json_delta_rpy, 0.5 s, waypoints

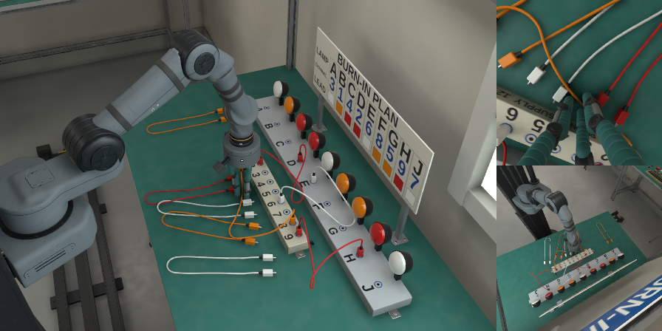R 594 -71 817, 0 0 -100, -73 69 0, 20. Base. Camera -146 -888 1945, 50 54 -68, 72 -69 -2

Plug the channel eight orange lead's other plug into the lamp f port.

{"arm": {"position": {"x": 0.0, "y": 0.0, "z": -2.0}, "rotation": {"roll": -0.2, "pitch": -0.5, "yaw": 0.1}, "grip": 0.06}, "base": {"forward": -0.3, "left": -0.6, "turn_left": 0.0}}
